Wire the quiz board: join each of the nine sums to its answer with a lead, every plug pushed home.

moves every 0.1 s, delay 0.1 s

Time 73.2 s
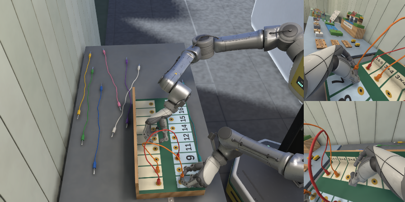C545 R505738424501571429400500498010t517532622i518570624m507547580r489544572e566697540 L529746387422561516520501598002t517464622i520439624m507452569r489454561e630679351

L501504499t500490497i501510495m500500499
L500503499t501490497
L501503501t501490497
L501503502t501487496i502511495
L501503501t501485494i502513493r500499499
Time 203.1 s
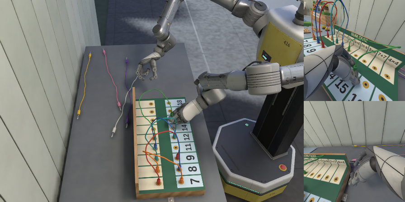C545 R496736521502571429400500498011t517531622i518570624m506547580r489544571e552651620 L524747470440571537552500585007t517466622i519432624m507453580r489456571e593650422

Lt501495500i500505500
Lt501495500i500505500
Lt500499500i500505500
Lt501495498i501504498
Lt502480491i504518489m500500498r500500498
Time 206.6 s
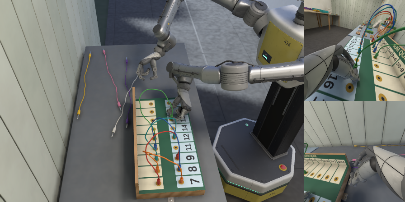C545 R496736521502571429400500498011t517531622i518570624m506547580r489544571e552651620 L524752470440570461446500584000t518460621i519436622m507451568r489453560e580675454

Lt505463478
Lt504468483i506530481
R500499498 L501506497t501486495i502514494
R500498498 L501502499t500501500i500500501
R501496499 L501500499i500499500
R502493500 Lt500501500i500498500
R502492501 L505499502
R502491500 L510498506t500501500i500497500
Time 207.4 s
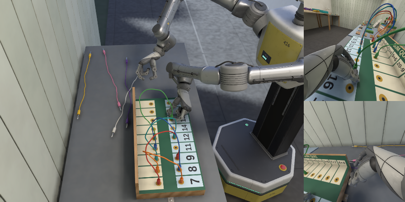C545 R495734520502571429400500498011t517531622i518570624m506547580r489544571e553650620 L524752470441571461446501584003t518463622i519435622m507451568r489453560e580674454

R502492500 L516496510t500503500i500497500e499495505
R501493500e499498497 L522495513t499505500i499497501m500501505r500502505e499488510
R501493500e499494495 L528494518t499505500i499498501m500502508r500503507e500481517
R501494500e499494494 L533493521500500500500i499498501m500501509r500503507e499479521
R502496499 L535488522t500502501m500500507r500501506e500477522
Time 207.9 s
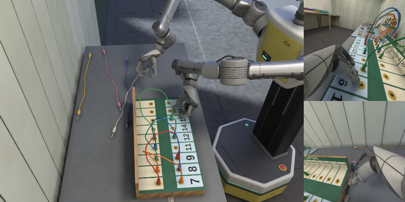C545 R495730521502571429400500498011t517531622i518570624m506547580r489544571e553646620 L535750477440571462446500584009t517467622i518431623m507453574r489456566e580666460

R502497499 L534484521m500500502e502472523
L524478514m500500502r500500503e503473517
R501498499 L513475507m500500502e503479507
L505478502
L502484500
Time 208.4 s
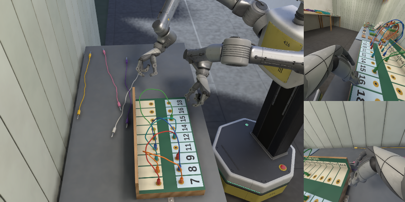C545 R496729521502571429400500498011t517531622i518570624m506547580r489544571e553645619 L548740485440571462447500585011t516469622i518430623m507453579r489456571e582653466

L501490500
hold
hold
L501500499
hold
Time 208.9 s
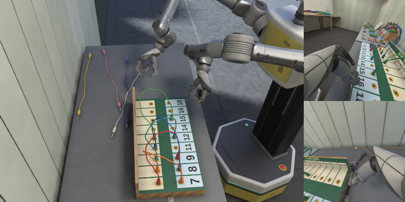C545 R495730521502571429400500498011t517531622i518570624m506547580r489544571e554645619 L548736485441571462446501584011t516469622i518430623m507453580r489456571e582651466

hold
B501498499
B506491496
B513480491
B519469485
R498502503 B525460481
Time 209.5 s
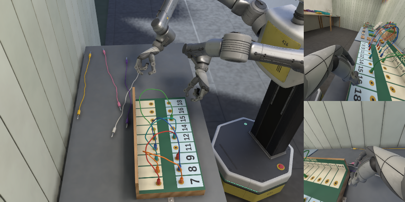C545 R491729527500571429400500500011t517531622i518570624m506547580r489544571e548646628 L542736491440571463448500585011t516469622i518430623m507453580r489456571e573651474

B529453478
B532449476
B532449475
B530451476
B527456479
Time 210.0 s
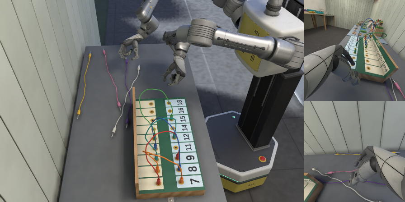C545 R466730564494571429400500508011t517531622i518570624m506547580r489544571e533645659 L514737523437571468456501590011t516469622i518430623m507453580r489456571e544651503

B522464483
B516474487
B509485492
hold
hold
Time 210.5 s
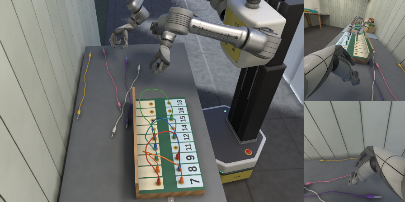C545 R454730585491570430401500513011t517531622i518570624m506547580r489544571e527645673 L500737542436571471460501592011t516469622i518430623m507453580r489456571e531651516

hold
hold
hold
hold
hold
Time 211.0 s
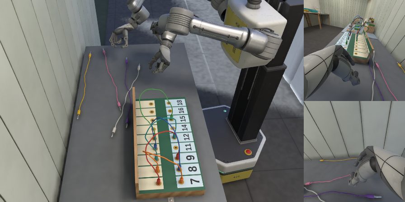C545 R455730585491571430401500513011t517531622i518570624m506547580r489544571e528645673 L501737541436571471460501592011t516469622i518430623m507453580r489456571e532651517

hold
hold
hold
R500499501501501500500 L499499498499501498500
R500500502503503500500 L498499496498503497500
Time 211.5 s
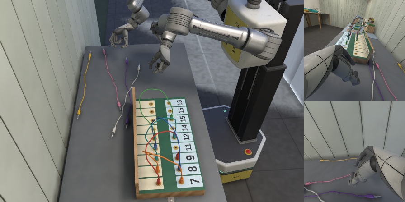C545 R455730584491571430401500514011t517531622i518570624m506547580r489544571e527645673 L501737541436571471460501592011t516469622i518430623m507453580r489456571e532651516

R499500502505506499500 L496500494497505495500
R498500503507507499500 L494500492497506492500
R496500504509509499500 L491500490496508490500
R496501505511511499500 L490500488494510489500
R495501506512511499500 L489500488494511488500
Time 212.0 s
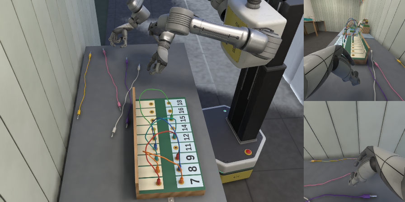C545 R452730587483579441404500526011t517531622i518570624m506547580r489544571e525641668 L497737537443578473472512595011t516469622i518430623m507453580r489456571e532649514

R495501507512512498500 L488500488494511487500
R494501507512512498500 L488500488493510487500
R494502507513510498500e488491472 L489500488493511487500
R493503508515508497500 L489500488494511487500
R491502509516506497500 L488500487494511487500
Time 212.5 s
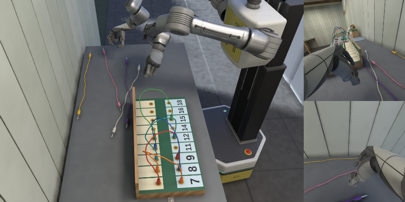C545 R448733593477590464411495545011t517531622i518570624m506547580r489544571e520636656 L490738531458587473498529596011t516469622i518430623m507453580r489456571e532647510

R491502510516503496500 L488500488494511488500
R490502510516500495500 L488500489494511488500
R490503510516499494500 L488500489494511487500
R490503510516498494500 L488500488493511487500
R490503510515497495500 L489501488493511488500
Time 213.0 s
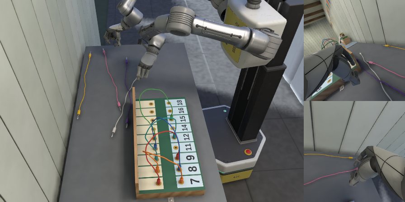C545 R443735600486599493411490545011t517531622i518570624m506547580r489544571e516635645 L484739525475592469525537589011t516469622i518430623m507453580r489456571e532646507

R490503510515496495500e491510486 L489501489494511488500
R491503510515495495500e491514490 L488501489494510487500
R492504510515494496500e492513489 L488501489494511487500
R492504509514493497500 L488501489494511487500
R492503508514491497500 L489500488494511488500
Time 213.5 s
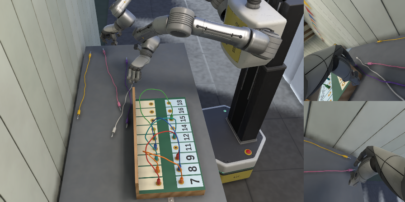C545 R438738607495598520406488533011t517531622i518570624m506547580r489544571e513639639 L477740519490591461552538576011t516469622i518430623m507453580r489456571e532646505

R493503508514490498500 L489501488494511488500
R494503508513489499500e495510495 L489501489494511487500
R494503508512489499500e496512501 L489502489494511487500
R494503508512489499500e496511498 L489502489494511488500
R495504508512489499500 L489501489494511488500
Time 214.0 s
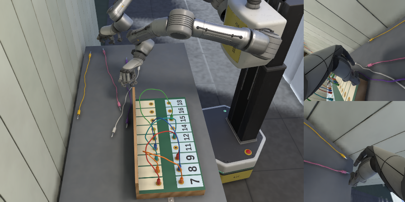C545 R433740613493590542401487511011t517531622i518570624m506547580r489544571e511642637 L470741512504587450575531559011t516469622i518430623m507453580r489456571e531647503

R495503507512489499500 L489501489494511488500
R495503507512489499500e496510498 L489502488494511488500
R495503507512489498500e496513502 L490502489494510487500
R495503508511490498500e497510500 L490501491494510488500
R496503507510491499500 L491501491495509490500
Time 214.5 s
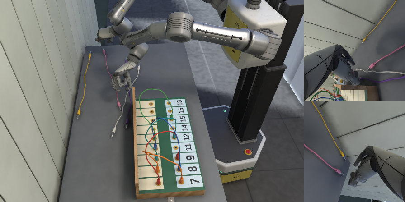C545 R429742618485579559401491487011t517531622i518570624m506547580r489544571e510645637 L464742506513578438591516539011t516469622i518430623m507453580r489456571e531650502

R497501504508493500500 L494501492496507492500
R498500503506494500500 L496501493497506494500
R499500503504496500500 L497500496498505496500
R500500503503497500500 L498499497498503497500
R500500501502498500500 L499499498499502498500
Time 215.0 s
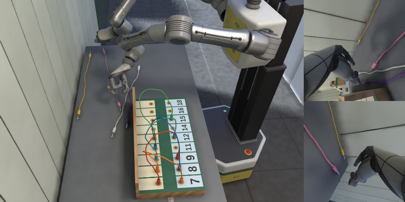C545 R427743621479572566403494475011t517531622i518570624m506547580r489544571e509646636 L460743503515571432596506527011t516469622i518430623m507453580r489456571e530652501

R501499500501499500500 L500500498
L501500498500500500500
L501499499500500500500
hold
hold
hold
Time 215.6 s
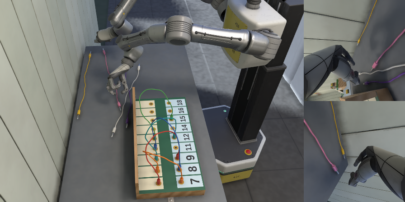C545 R427743621478571567404495474011t517531622i518570624m506547580r489544571e509646636 L460743503515571431596505526011t516469622i518430623m507453580r489456571e530652501

R500505500 L501506500
R500513501501499500500 L499514500500501500500e496520499
R499522501 L498522501e495529498
R499527501 L497527501500501500500
R499528501500499500500 L498529501
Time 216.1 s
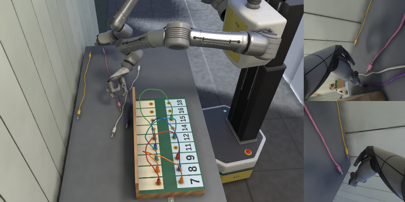C545 R426752622478570568404495473011t517531622i518570624m506547580r489544571e507652634 L459752503515571431597504525011t516469622i518430623m507453580r489456571e529662501

R500527502 L499528501
R502523500 L501524501
R502517499 L501518499
R501510499 L502510499
R501505500 L502505499
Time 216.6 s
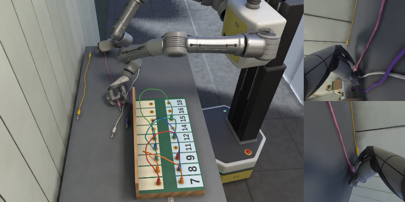C545 R425764622477570567404495472011t517531622i518570624m506547580r489544571e505661632 L458764504514570430597505525011t516469622i518430623m507453580r489456571e528671503

hold
R502500500
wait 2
R501499499t500502501i500497500 Lt500497500i500503501
Rt500504501i500495500 Lt501495500i501504501
Li501505500
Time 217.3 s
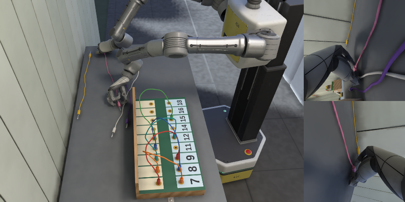C545 R426764622477570567404495472010t517532622i518569624m506547580r489544571e505661631 L458764504514570430597505525010t517468622i518431624m507453580r489456571e528672503

Rt501505500i501495500 L501500499t501495500i501506500
Rt501506500i501495500 Lt501495500i500506500
Ri501495500 Lt501495500i500505500
Rt501505500i500495500 Lt500499500
Rt500502499i500497499 Lt500497499i501503498
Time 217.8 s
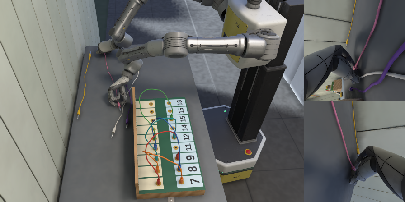C545 R426764622477570567404495472002t517537623i519564625m506547580r489544571e505661631 L458764504514571430597505525002t517464623i519437625m507453580r489456571e528672503

Rt501505498i501495497m500500497r500500497 Lt500495498i501506497m500500497r500500497
Li501505497
Rt501507498i501494497m500500496r500500497 Lt501494499i501505498m500500496r500500497
R501499499t501508498i501494498m500500497r500500497 L501499500t501493498i501506497m500500497r500500497
R502493498499500500500t501511497i501491496m500500497r500500497 L501494500501500501500t501490497i502509496m500500497r500500497
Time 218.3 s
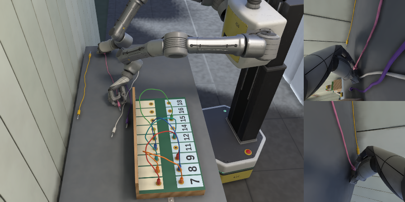C545 R426764622477570567404495472001t517537622i519563624m507547576r489544568e505661631 L458764504514570430597505525002t517463622i519438624m507453576r489456568e528672503

R503486495498501500500t501511497i501490496m500500497r500500497 L501486500502500501500t501490497m500500497r500500497
R504481490494502500500t501507498i501493497m500500497r500501497 L503475499505499503500t501493498i501506498m500500497r500499497
R506480485490503500500t500505498i501495498m500500497r500501497 L505469498508498504500t500496499i500504499m500500497r500499497
R508480481487504500500t500505498m500500497 L506465496512497506500t500495498i500505498m500500497
R509482477484505500500t500505498m500501498r500501498 L506464495514496508500t501494498i501506497m500499497r500499498
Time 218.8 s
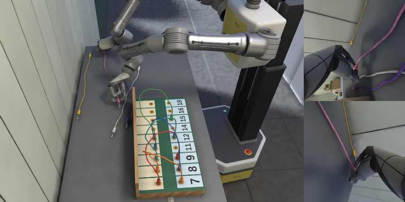C545 R427757617479578559403492476001t518538623i519563624m507547571r489545563e507654635 L459754504511577438596507527001t517463622i519438624m507453571r489455563e529658495

R509483476482505500500t500505498r500501499 L507463494515495508500t501495498i501505497
R509485476482505500500t500505498 L507464494516495508500t500494498i501506497
R508485478482505500500t500506498 L508464491517495508500t501493498i501507497r500499499
R508485479482505500500t500505498 L508464489516495508500t500492498i501508497
R509486479482505500500t500506498 L508464490516496509500t501491497i502509496m500499499
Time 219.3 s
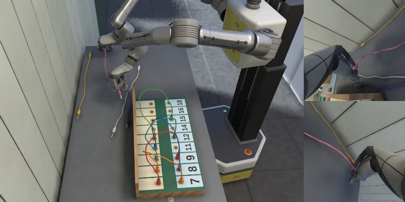C545 R431749603483593533402486489001t518538622i519563624m507548570r489546562e510650642 L462735501502593464592512538002t517463622i519438624m507452569r489454561e537640476

R509486479482506500500t500505498 L509465491516496509500t501490496
R509486477482505500500t500505498 L510466491516495508500t501490496
R509486477481505500500t500505498 L512469490516495508500t501490496
R510487476481505500500t500506499 L514470488516496508500t501492497i501508496
R510487477482505500500 L517472487516496508500t501491497i501509496
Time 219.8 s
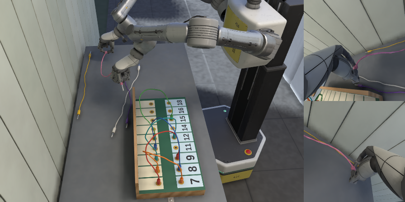C545 R435742590484599501401484505002t517537622i519563624m507548570r489546562e512649649 L466717498488599493586514549002t518463622i520438624m507451568r489454561e551630456

R510487476482505500500t500506498 L520474485516496508500t501490497
R509487477482505500500t500505498 L522476484516496508500t501490497
R509487477482505500500t500505498m500500501 L522476483516496508500t501490497
R510487477482505500500 L522477483516496508500
R510488477482505500500e499506501 L523478483516495508500
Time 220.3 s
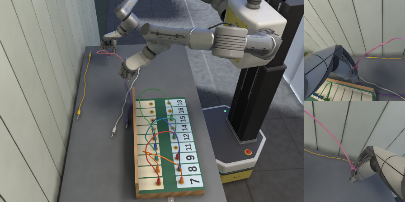C545 R440735575483594469403488519001t517538623i519563624m507548570r489546562e514651653 L476703490472594521580510559002t518462622i519438624m507451568r489454561e571627435

R510488477482505501500 L524478483516495508500
R510488477482505501500 L523478484516496508500t501492497i501508496
R509489478483505500500 L521479485515497508500t501491497i501509496
R508490480485505500500 L518482488513497507500t501490496
R508492483487504500500 L514486491510497506500t501490496
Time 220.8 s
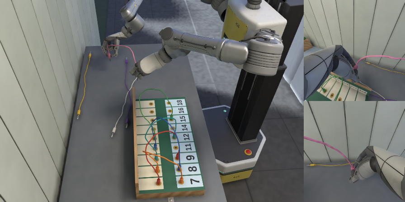C545 R444729562477579443405496532001t517538623i519563624m507548571r489546562e513656654 L487691482456578544574503568002t517463622i519438624m507451568r489454561e592631421

R506494488491502500500 L510490494508498504500t501493497i501506497
R504495492494501500500 L507493497505499502500t501496498i501504498
R503497496 L505496499503499501500m500501501
Lm500501502r500501501
R501499501499500500500
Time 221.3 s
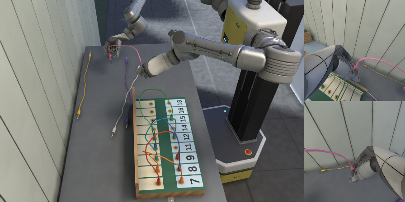C545 R446726556475571434406500535001t517538623i519563624m507548571r489546562e513658655 L490687480451571551571499570002t517463622i519438624m507452568r489454561e599632418

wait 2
R501499500
Rt500505498
R501499501t500505498 L500499502
R500500502t500505498 Le495497503
Rt500506498 L501499502
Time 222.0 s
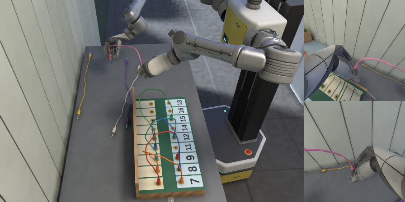C545 R446726556475571434406500535002t517537622i519563624m507548571r489546562e513658655 L490687480451571551571499570002t517463622i519438624m507452570r489455562e598632418

R501499501t500506498
Rt500505498
Rt500505498
Rt500505498
Rt500506499 B498502501
Rt500506499 B492509504
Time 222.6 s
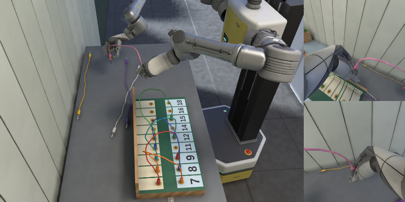C545 R446726556475571434406500535002t518537622i519563624m507548571r489546562e513658654 L490687480451571551571499570002t517463622i519438624m507452570r489455562e599631418

Rt500506498 B484519509
Rt500505498 B477529514
Rt500505498 B470536517
Rt500505498 B464543520
Rt500505498 B461546522
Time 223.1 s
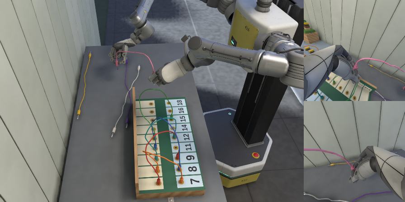C545 R461726536479571433405500531001t517538622i519563624m507548571r489546562e525658635 L509687462448571548568499573002t517463622i519438624m507452570r489455562e624631404

Rt500505498 B460547523
Rt500506498 B461546523
Rt500506498 B462544522
Rt500505498 B466540519
Rt500505498 B473533516
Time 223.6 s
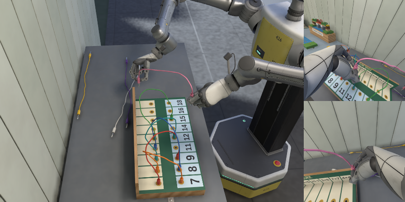C545 R491726502484571431403500523002t518538622i519563624m507548571r489546562e546658607 L545687433444571544561499579002t517463622i519438624m507452570r489455562e663631385

Rt500505498 B480524512
R498501503500500500500t500506499 B488514507
Rt500506499
Rt500506498
Rt499505498
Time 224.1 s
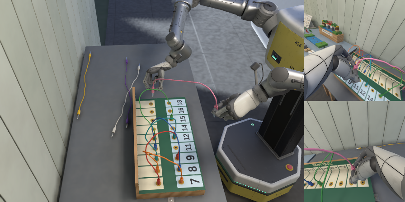C545 R502726491486571431402500520001t517538623i519563624m507548571r489546562e552658599 L558687423443571542559499581002t517463622i519438624m507452570r489455562e673631380

Rt499505498
Rt499505498
Rt499505498
Rt499506498
Rt499506498
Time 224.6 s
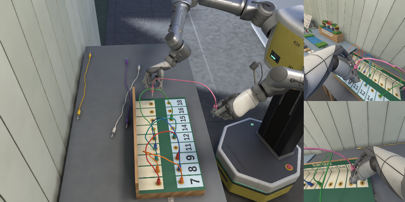C545 R502726491486571431402500520002t517537622i519563624m507548571r489546562e552658599 L558687423443571542559500581002t517463622i519438624m507452570r489455562e674631380

R500500501t499506498
Rt499505498
Rt499505498
R501500501t499506498 L501501501
R501504501t499506498 L501507501
R500510501t499506498 L501515501
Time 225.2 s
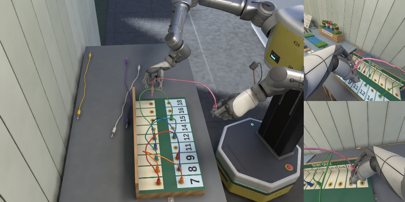C545 R502727491486571431402500520002t518537622i519563624m507548571r489546562e552659599 L558688423443571542559500581002t517463622i519438624m507452570r489455562e673632380

R499516499t499506498 L500524500
R499520494t499506498 L500533500
R500521484t499505498 L501542500
R501518475t499505499 L501549500r500500501e480520496
R503512468t499506499 L501552500t501494498e478524496
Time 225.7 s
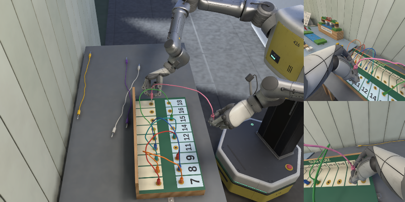C545 R501737486486571431402500519002t517537622i519563624m507548571r489546562e549667592 L557706423443571542559499581002t517463622i519438624m507452570r489455562e667640378

R504506465t499506498 L500553501t501493498i501506498r500499500e477529496
R504502463t499506498 L495552500t501492498i501507497m500500499r500499499e474532498
R504500464t499505498 L487547500499500501500t501491498i501508497r500499498e472532500
R504499468t499505498 L477537499t501491497i501509496m500499498e469527504
R503499473t499505498 L471524499t501490496
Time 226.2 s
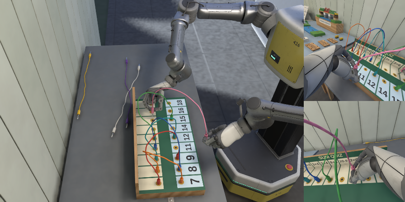C545 R502740467486571431402500520001t517538623i519563624m507548571r489546562e547671574 L553734423443571542560500580001t518462622i519438624m507452569r489453561e654655377

R503499479t499505498 L471512499t501490496
R503499484t499505498 L476504499t501490496
R502499488t499505498 L482500499t501490497
R502499492t499506498 L487498500t501492498i501507497
R501499495t499506499 L492498500500500500500t501495498i501504498
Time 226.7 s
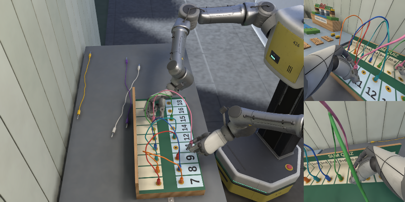C545 R503740456486571431402500520002t517537622i519563624m507548571r489546562e548672565 L539739422443571542559500580002t518462622i519438624m507451568r489453560e644659380

R501499498t499506499 L496499500t501496498m500501501r500500501
R501499499t499505498 L498499501m500501502r500501501
Rt499505498
Rt499505498 Lr500501501
Rt499505498
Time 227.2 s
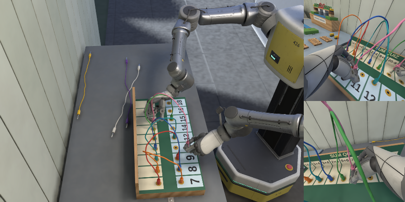C545 R503740455486571431402500520002t517537622i519563624m507548571r489546562e548673564 L537739422443571542560500580002t517463622i519438624m507452569r489454561e643659381

Rt499505498
Rt499505498
Rt499506498
Rt499506498
Rt499505498
Rt499505498
R501498502t499505499
Rt499506499
Rt499506499
Rt499506498
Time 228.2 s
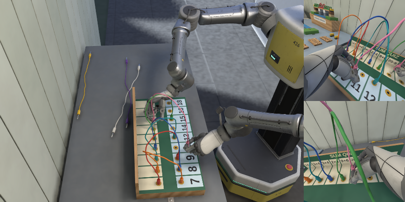C545 R503740455486571431402500520002t517538623i519563624m507548571r489546562e548672564 L537739422443571542559500580002t517463622i519438624m507452570r489455562e643659381

Rt499505498
Rt499506498
R501501501t499506498i501494498m500500499
R501503501t499506498
R501505500t498506498
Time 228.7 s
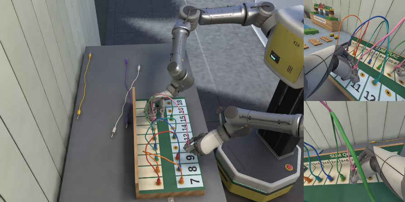C545 R503740455486571431402500520001t518538623i519563624m507548570r489546562e548673564 L537739422443571542559500580002t517463622i519438624m507452570r489455562e643659381

R501505500t498506498i501494497r500500499
R501504501t498506498m500501499
R501503502t498506498
R501504501t498506498
R501504501t498506498
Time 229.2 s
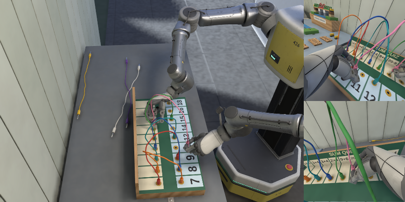C545 R503743455486571431402500520002t517538623i519562624m507549569r489546561e548675564 L537739422443571542559500580002t517463622i519438624m507452570r489455562e643659381

R500504501t498506498
R500503501t498506498r500501500
R501502501t498506498
Rt498506498
Rt498506498
